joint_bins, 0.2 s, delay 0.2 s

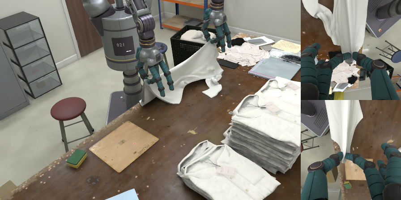R joints -44 66 -22 84 3 44 -15, 659 188 981, -1 -3 -100, 71 70 -3, 0, tips 0 -40 230, 37 124 232, 0 -12 226, -37 124 232. L joints 58 17 -7 126 -22 28 0, 210 617 986, -11 -9 -99, -71 -69 14, 0, tips 0 17 230, 37 -124 232, 0 -11 230, -37 -124 232. Torso joints 228. Camera 1999 247 1851, -80 -4 -60, 2 99 -10

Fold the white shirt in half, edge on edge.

124 111 125 146 125 130 127 0 128 128 128 128 128 128 128 128 128 128 128 128 127 112 127 137 129 144 126 0 128 128 128 128 128 128 128 128 128 128 128 128 128
